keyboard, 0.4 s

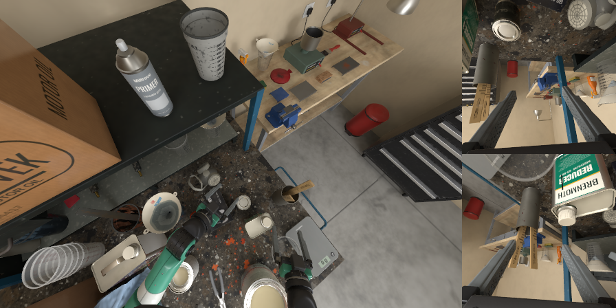R 202 619 -62, 13 64 75, -98 0 17, 80. L -15 635 77, 51 59 62, -77 0 63, 80. Base. Head 10 69. Camera 894, 0 93 36, 100 0 0

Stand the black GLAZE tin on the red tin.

B 35 6 -2.7
